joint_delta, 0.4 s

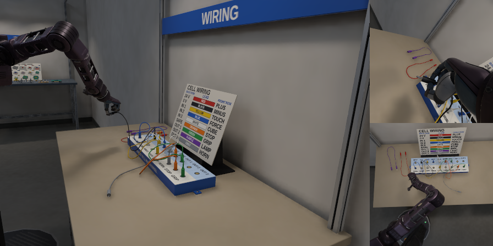R joints 21 107 -68 117 -5 -17 110, 351 -446 173, 13 2 -99, 98 -17 13, 1, tips 14 29 90, 15 48 91, 6 37 53, -8 36 47, -18 35 43. Torso joints 781. Base. Camera -717 -1291 481, 89 38 -25, 40 -92 3

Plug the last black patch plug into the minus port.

R655555293493244458508499t502507497i501493496m500501499r500500500l500501500 B500500500
